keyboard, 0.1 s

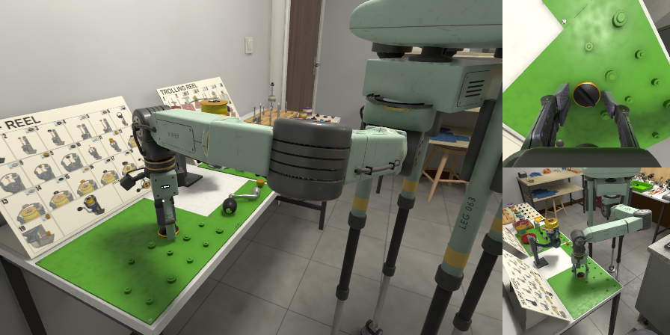R -193 406 582, 1 100 0, 40 0 -92, 57. Base. Camera 431, 0 41 91, 100 -1 0

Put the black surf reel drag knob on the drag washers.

> f1
